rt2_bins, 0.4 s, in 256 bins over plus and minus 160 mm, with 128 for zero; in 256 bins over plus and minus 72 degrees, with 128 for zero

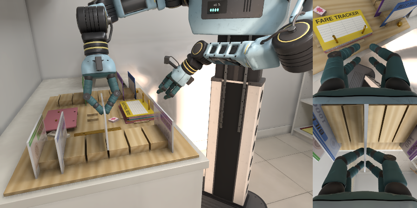R 533 -183 941, 19 23 -96, -77 64 0, 0, tips 18 -6 130, 19 7 130, -19 6 131, -19 -6 130. L 174 -219 886, 6 -70 -71, -91 -34 25, 19, tips 19 18 131, 19 -18 131, -19 -18 131, -19 18 131. Base. Camera 894 213 1140, -79 -51 -34, -54 84 -2

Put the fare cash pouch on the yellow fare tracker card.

0 96 111 147 144 148 130 255 128 128 128 128 128 128 128 128 128 128 128 128 128 128 128 128 128 128 210 128 128 128 128 128 128 128 128 128 128 128 128 128 128 128
